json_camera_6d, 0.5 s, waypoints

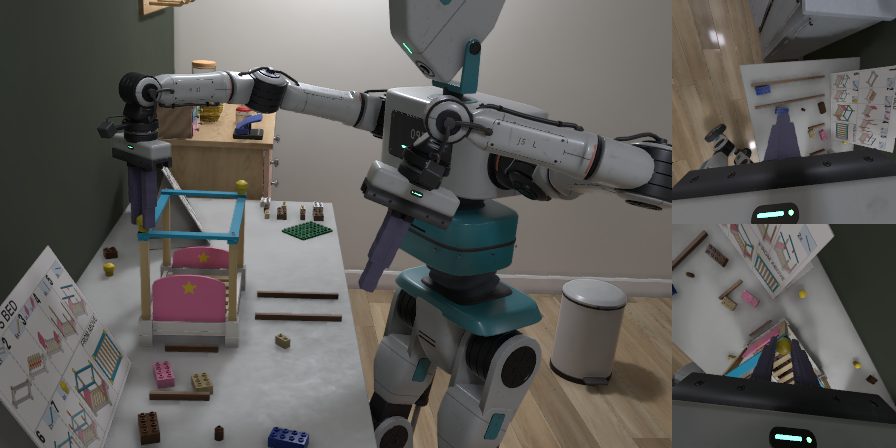R -385 -8 1456, -6 94 33, -77 -25 59, 26. L 48 83 1067, -40 88 27, -91 -35 -22, 0. Base. Camera 772, 6 -94 -33
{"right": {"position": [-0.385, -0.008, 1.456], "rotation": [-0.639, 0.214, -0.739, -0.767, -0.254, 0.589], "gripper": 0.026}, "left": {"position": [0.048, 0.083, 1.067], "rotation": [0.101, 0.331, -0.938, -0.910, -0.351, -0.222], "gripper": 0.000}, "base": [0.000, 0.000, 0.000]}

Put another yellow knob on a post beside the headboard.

{"right": {"position": [-0.386, -0.005, 1.459], "rotation": [-0.972, -0.129, 0.197, 0.228, -0.305, 0.925], "gripper": 0.000}, "left": {"position": [0.047, 0.083, 1.066], "rotation": [0.101, 0.331, -0.938, -0.910, -0.351, -0.221], "gripper": 0.000}, "base": [0.000, 0.000, 0.000]}
